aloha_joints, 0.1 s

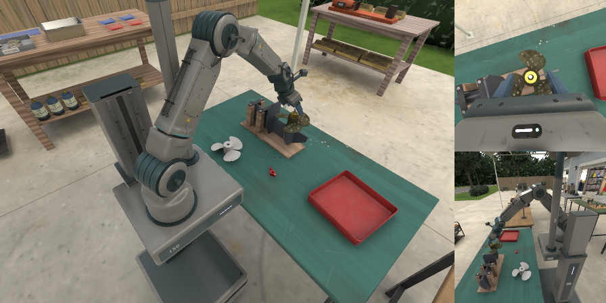R joints -103 37 -9 95 -18 20 -143, 25 654 998, 14 51 -85, 97 -25 1, 70. Torso joints 556. Base. Camera 495 -120 1590, -55 45 -71, 64 76 -1
[-1.806, 0.637, -0.160, 1.658, -0.320, 0.350, -2.488, 0.64, 0.556, 0.000, 0.000, 0.000]

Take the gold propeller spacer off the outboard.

[-1.819, 0.678, -0.180, 1.665, -0.334, 0.295, -2.458, 0.64, 0.556, 0.000, 0.000, 0.000]
